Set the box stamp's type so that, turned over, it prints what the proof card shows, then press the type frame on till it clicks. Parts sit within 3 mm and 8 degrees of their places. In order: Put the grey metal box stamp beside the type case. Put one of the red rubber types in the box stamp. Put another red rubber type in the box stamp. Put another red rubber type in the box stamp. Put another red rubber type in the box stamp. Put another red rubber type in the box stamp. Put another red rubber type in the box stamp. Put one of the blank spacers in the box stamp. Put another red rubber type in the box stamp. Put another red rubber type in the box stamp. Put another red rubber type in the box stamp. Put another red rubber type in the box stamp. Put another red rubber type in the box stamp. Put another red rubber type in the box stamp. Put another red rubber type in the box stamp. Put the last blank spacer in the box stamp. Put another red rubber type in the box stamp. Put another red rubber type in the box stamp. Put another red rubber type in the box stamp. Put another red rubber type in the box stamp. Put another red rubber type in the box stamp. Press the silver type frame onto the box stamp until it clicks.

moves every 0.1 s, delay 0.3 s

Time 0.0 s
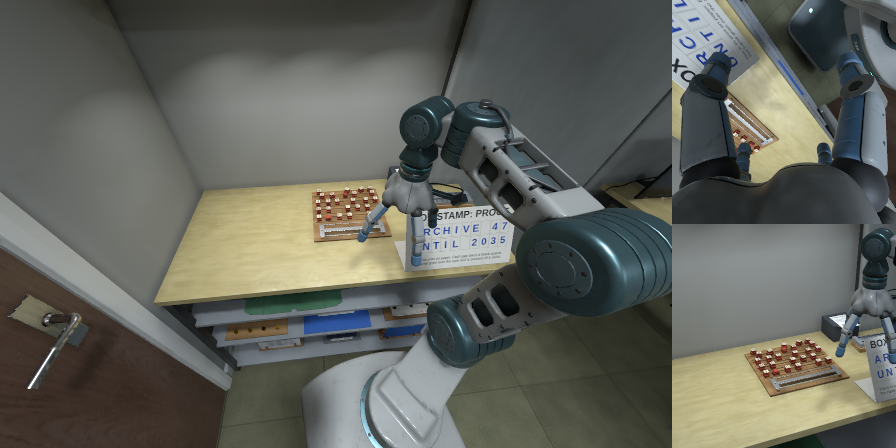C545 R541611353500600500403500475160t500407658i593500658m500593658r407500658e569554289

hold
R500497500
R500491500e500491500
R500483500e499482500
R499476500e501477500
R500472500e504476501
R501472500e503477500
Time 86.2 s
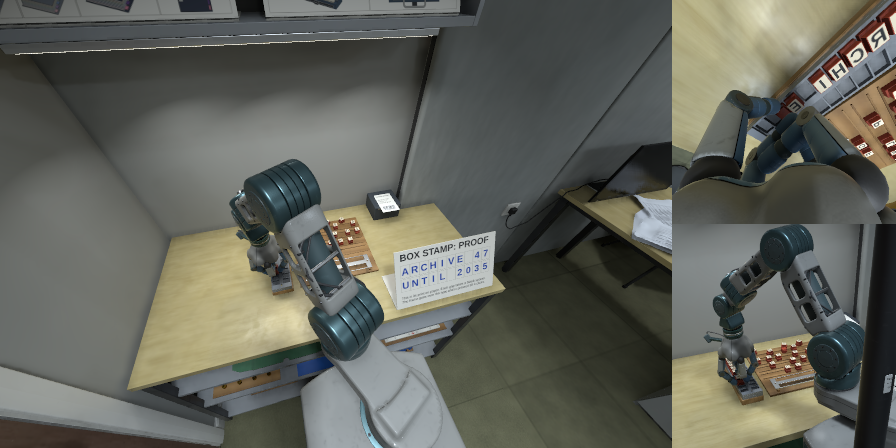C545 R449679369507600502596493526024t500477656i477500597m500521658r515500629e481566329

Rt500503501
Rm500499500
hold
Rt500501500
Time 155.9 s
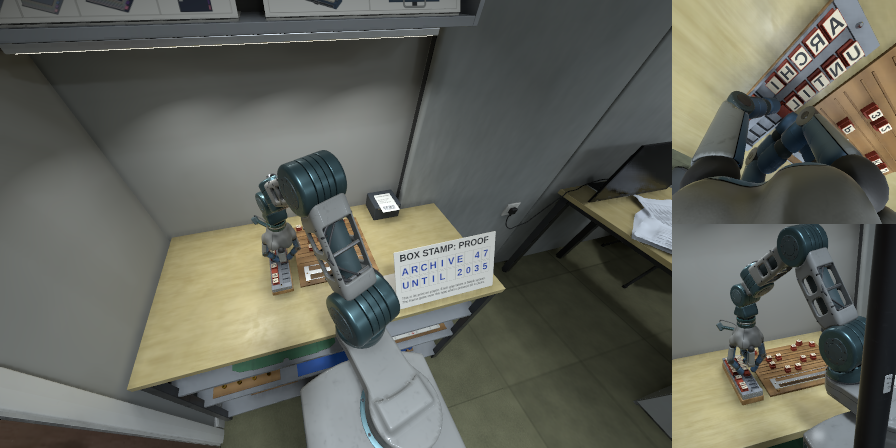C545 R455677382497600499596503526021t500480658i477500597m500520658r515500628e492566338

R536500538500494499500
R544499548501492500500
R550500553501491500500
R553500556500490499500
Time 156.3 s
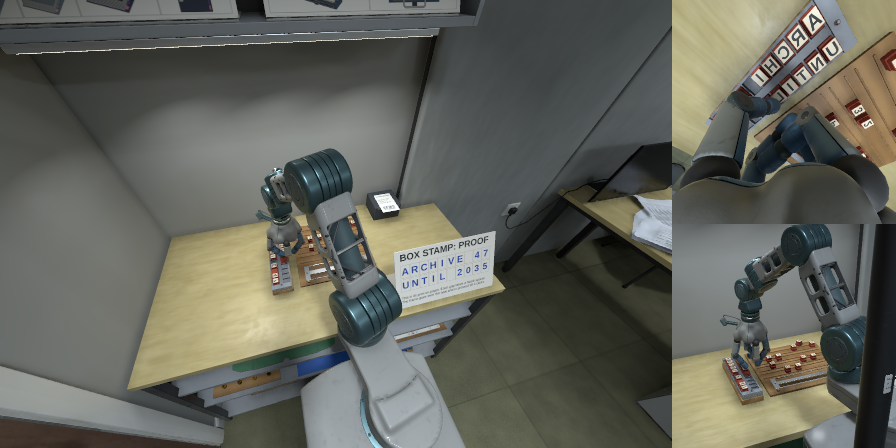C545 R461675388498600499595502530021t500480658i477500597m500520658r515500628e496567341

R554500557500490499500
R553501556501490499500
R550501552501490499500
R544500547501491499500
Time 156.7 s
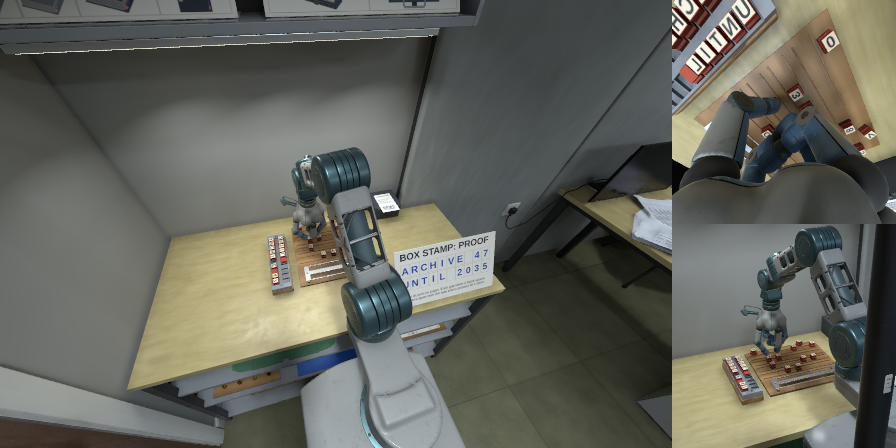C545 R481675409498600499591502542021t500480658i477500597m500520658r515500628e506572353

R534502537501494500500
R524504527501496500500
R513507515
R505509506501499500500
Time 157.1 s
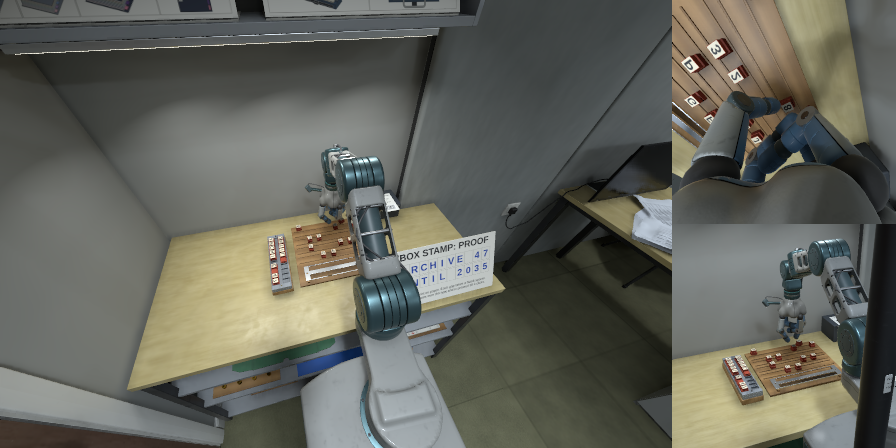C545 R502675431500600499584501555021t500480658i477500597m500520658r515500628e516584366

R501506502
hold
hold
hold
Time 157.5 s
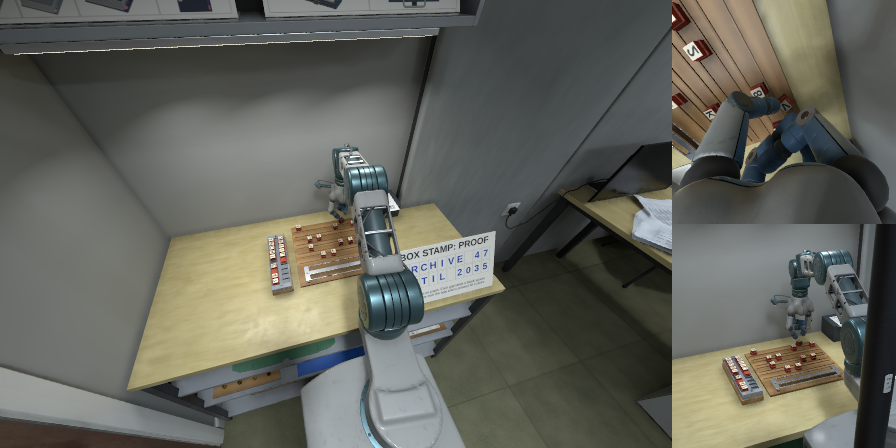C545 R509678439500600499581501558021t500480658i477500597m500520658r515500628e520592371

hold
R500506500500498500500
R500512501500497500500
R500514501
R500511500
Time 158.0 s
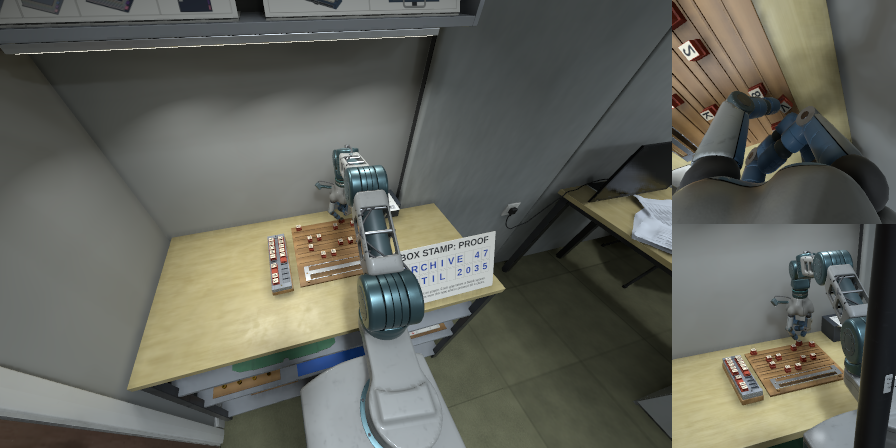C545 R509678439500600500581500558021t500480658i477500597m500520658r515500628e520592371

R500506499
R500502500
hold
hold
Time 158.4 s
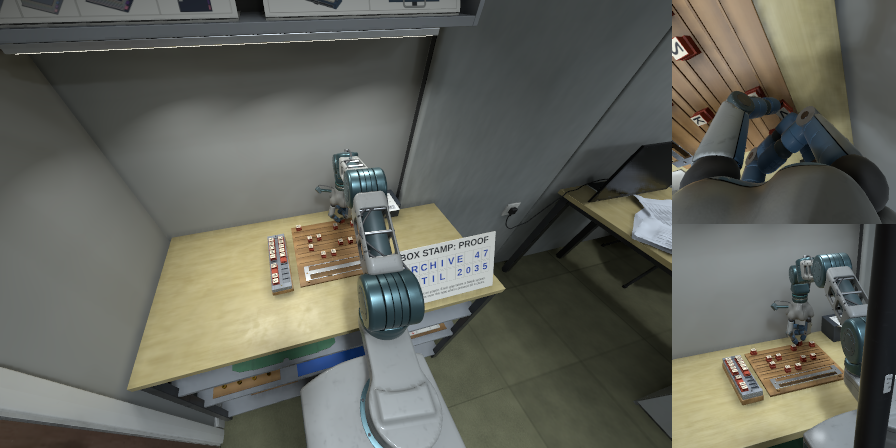C545 R509683439500600500580500560021t500480658i477500597m500520658r515500628e520594372

Rt500504500m500496500
hold
hold
Rt500502500m500497500
Rt500503499m500496498
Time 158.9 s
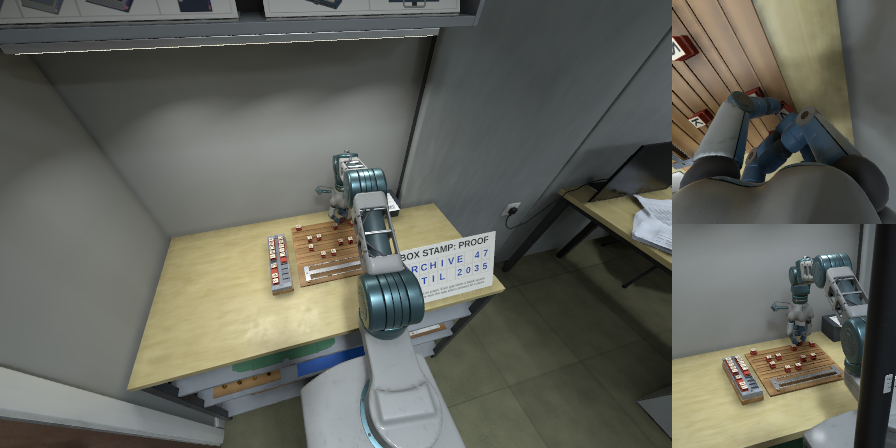C545 R509684439500600500580500560019t500481658i477500597m500519658r515500628e520594372

Rt500505499m500494498
Rt500505498m500493497
Rt500506498m500492497
Rt500506497m500492496
hold
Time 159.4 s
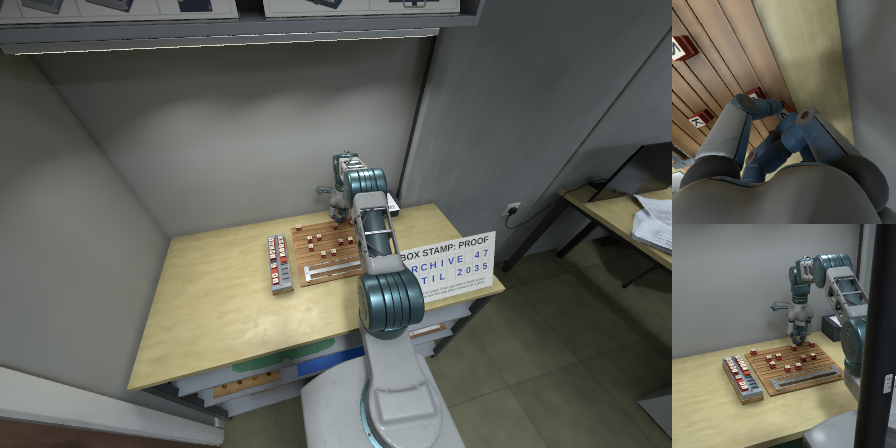C545 R509684439500600500580500560014t500484658i477500597m500517658r515500628e520594372

hold
R500495500
R500489500
R499481500
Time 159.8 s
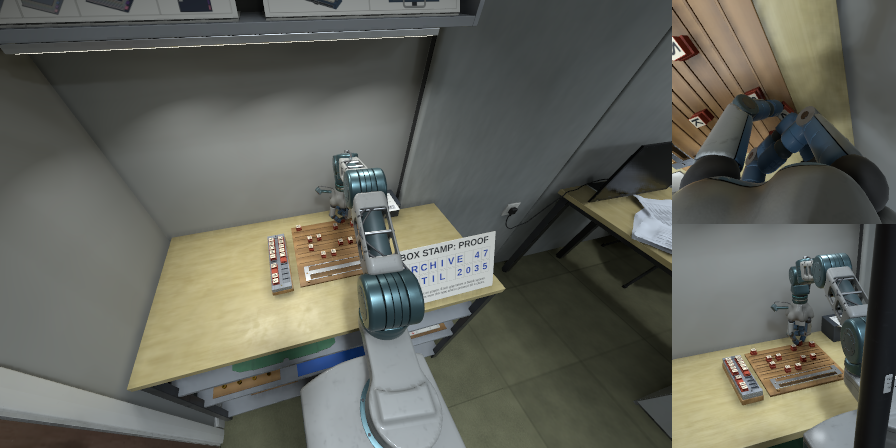C545 R509684439500600500580500560013t500485658i477500597m500517658r515500628e520594372

R499477499500498499500
R496478496500494499500
R492482492500490499500
R487490487500484499500
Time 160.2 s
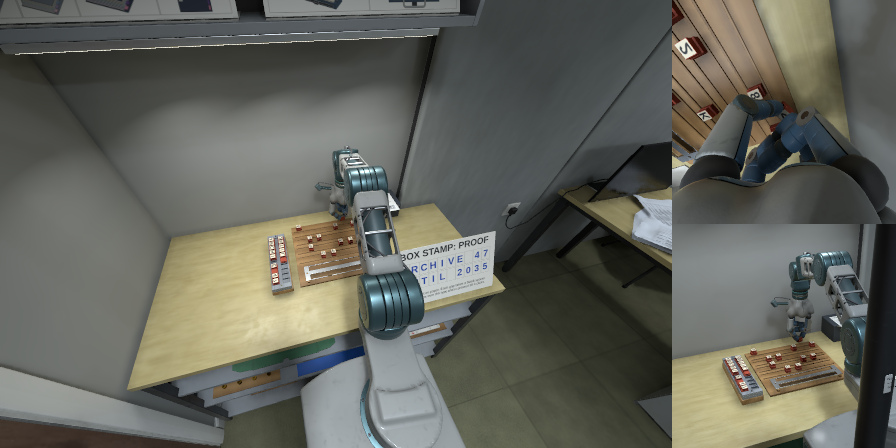C545 R508678439500600500580500560013t500485658i477500597m500517658r515500628e520592371

R482496483500478499500
R476499477499471499500
R472500473499464498500
R467500468499458498500
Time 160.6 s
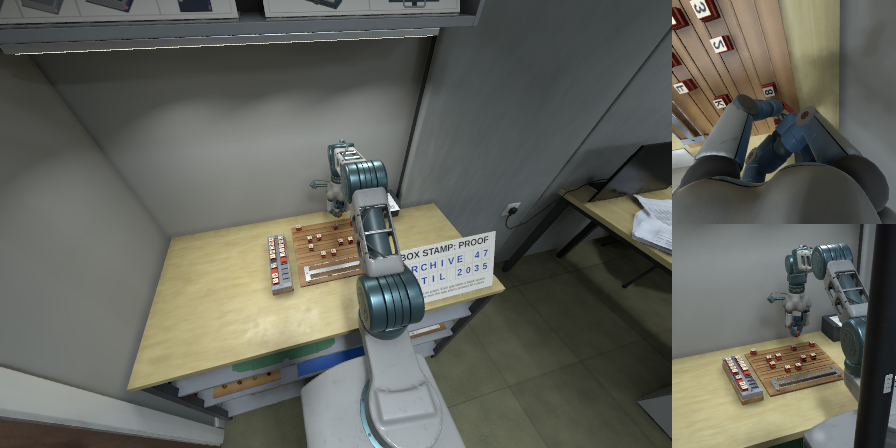C545 R504672435501600501567499574013t500485658i477500597m500517658r515500628e518586368

R462500464499453498500
R460499462498450497500
R459499461498448497500e483490480
R459500461497448497500
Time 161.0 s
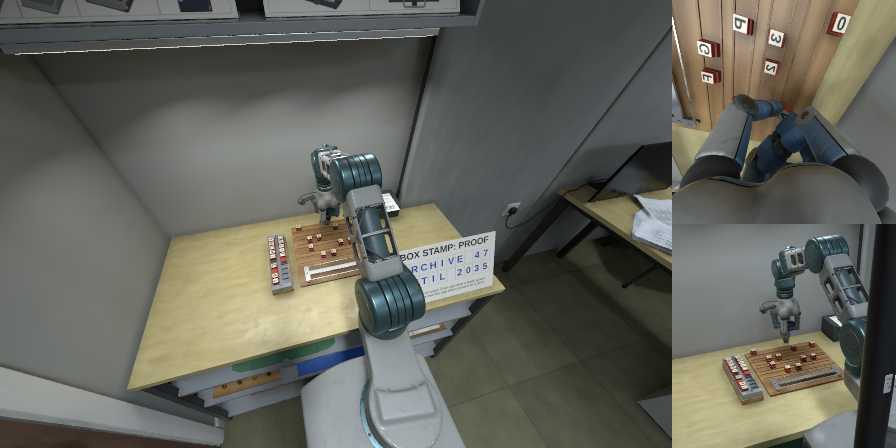C545 R492672423503600501518498598013t500485658i477500597m500517658r515500628e513579361

R460500461497448497500
R459500461496448496500
R459500461496449496500
R462500464496452497500
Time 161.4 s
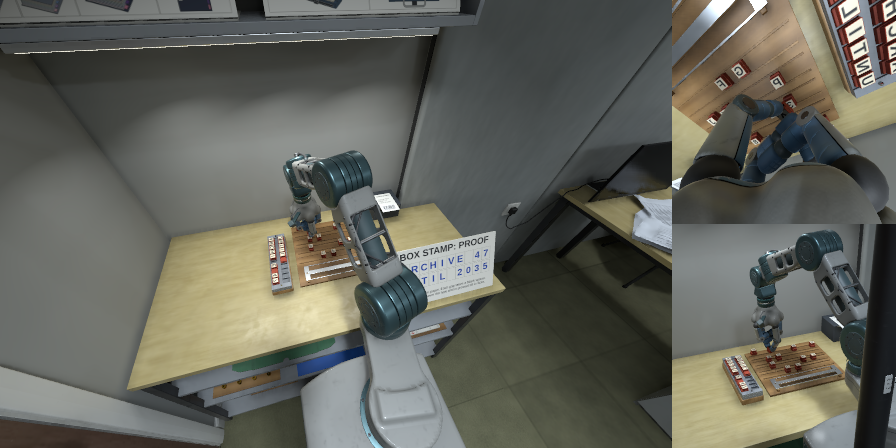C545 R475672407506600502446502584013t500485658i477500597m500517658r515500628e505574352

R465500467496456497500
R470500471496462497500
R474500476496468498500
R480500481497475498500
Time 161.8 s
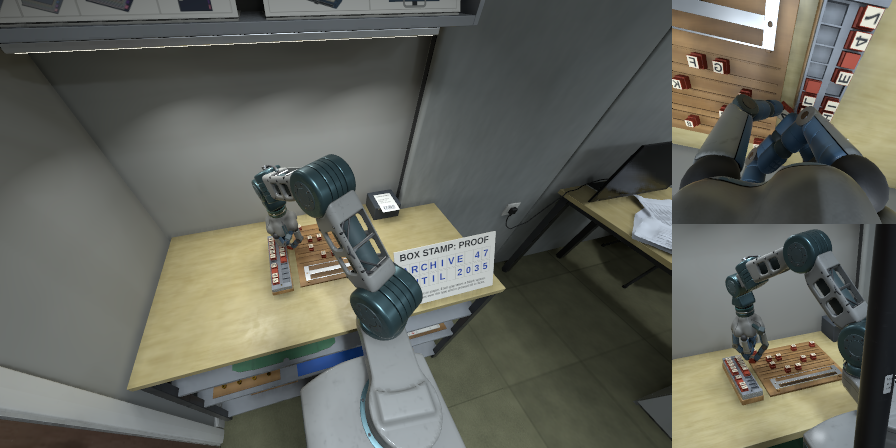C545 R459672391510599503404508526013t500485658i477500597m500517658r515500628e497572344

R485500486498481499500
R490502491499488499500
R495503495499494500500
hold
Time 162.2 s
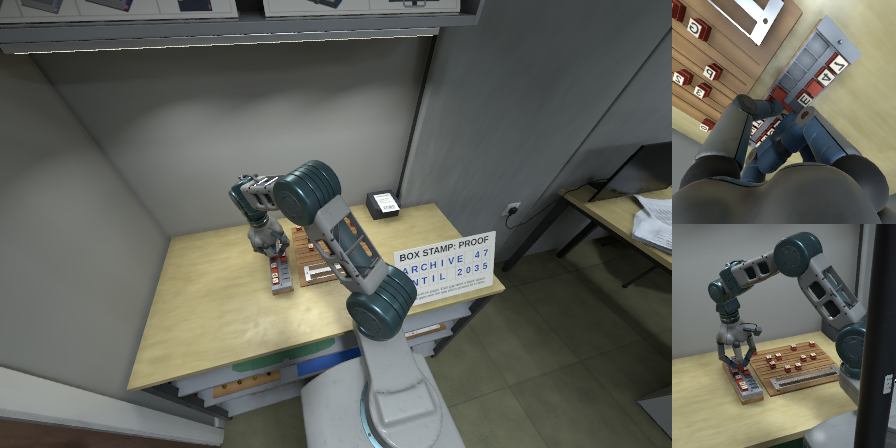C545 R449672381512599503402512483013t500485658i477500597m500517658r515500628e490572339

R500501500
R500500500500500500500
hold
R500500500
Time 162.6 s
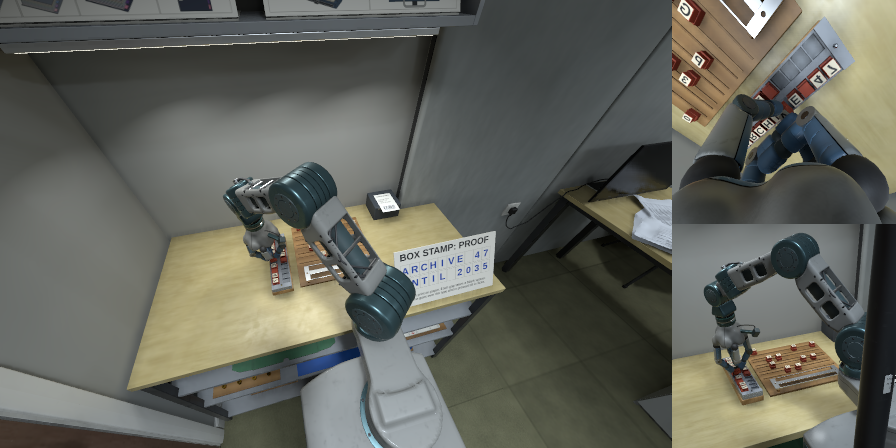C545 R446673379512599503404512474013t500485658i477500597m500517658r515500628e488573338

R500503500
R500508500501500499500
R499511500
R497510499
R498508500500500501500
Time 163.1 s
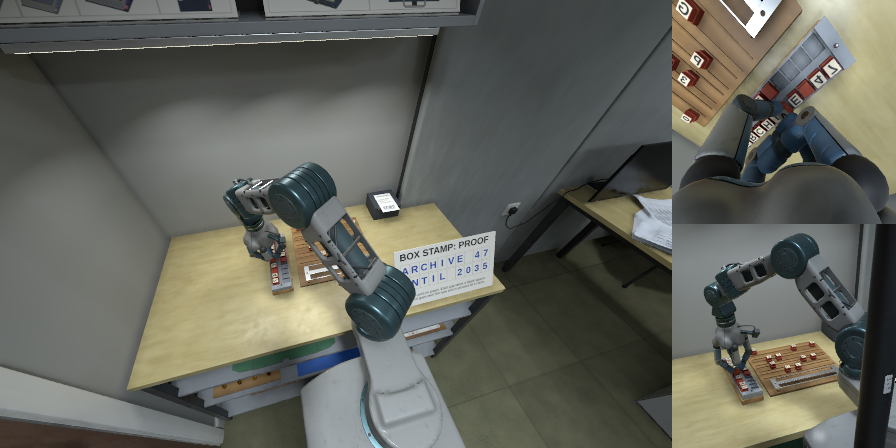C545 R446674379512599503404512474013t500485658i477500597m500517658r515500628e488573338

R500505501499500504500
R502503501498500505500
R502501500499500504500
hold
